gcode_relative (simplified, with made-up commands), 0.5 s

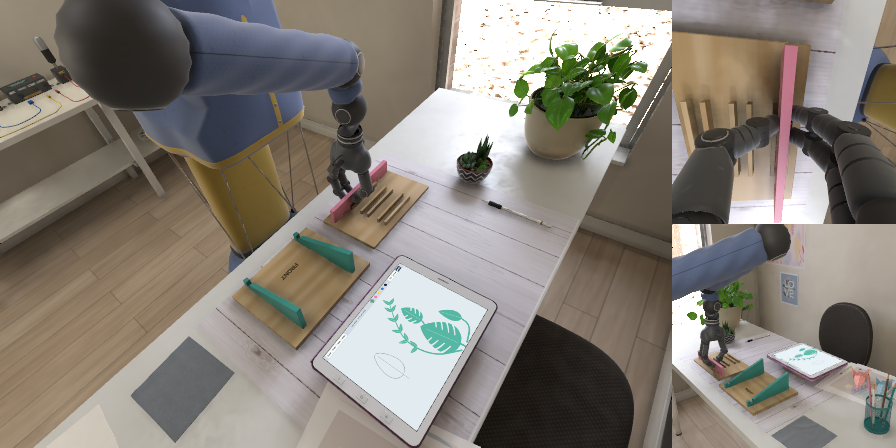R 501 1 50, -9 -1 -100, -99 -6 9, 6, tips 0 -15 176, 15 14 178, -15 14 178. Base. Camera 1013 -506 698, -53 45 -72, 73 67 -12

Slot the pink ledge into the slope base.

G91 G1 X-0.5 Y-23.1 Z40.6 A0.0 B0.0 C0.0 S0.0
M100 (thumb) 0.0 2.9 -1.7
M100 (index) 0.0 -2.4 -0.7
M100 (middle) 0.0 -2.4 -0.7
M100 (base) 0.0 -0.1 -0.1
